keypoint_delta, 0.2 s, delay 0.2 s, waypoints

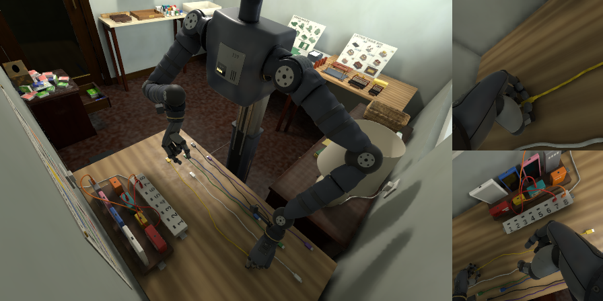R -84 595 513, 62 60 -51, -73 68 -9, 15, tips 15 26 124, 15 68 125, 6 43 74, -10 40 66, -22 39 60. L 202 854 259, 0 100 0, 57 0 82, 0, tips 18 -36 106, 19 -56 107, 7 -44 66, -10 -40 58, -21 -40 53. Base. Camera 856, 9 72 69, 99 -12 0

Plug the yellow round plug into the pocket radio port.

R500500500504496501497502500t501500500i500500500m500500500r500500500l500500499 L490466508504500506499500499t501495498i501506498m500499497r500499498l500499498 B500500500
